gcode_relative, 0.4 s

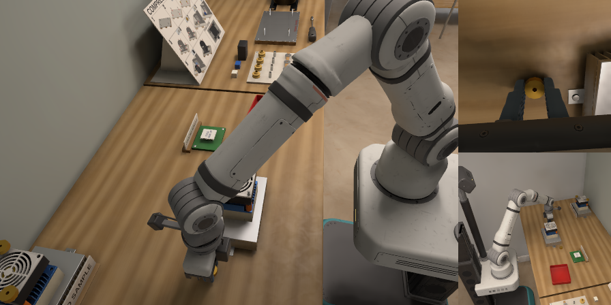R 473 380 18, -1 0 -100, 6 -100 0, 23. Camera 324 642 650, 22 -67 -71, -96 -26 -6

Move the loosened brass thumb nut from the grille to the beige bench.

G91 G1 X0.1 Y0.1 Z-2.1 A0.1 B-0.3 C-0.1 S15.3
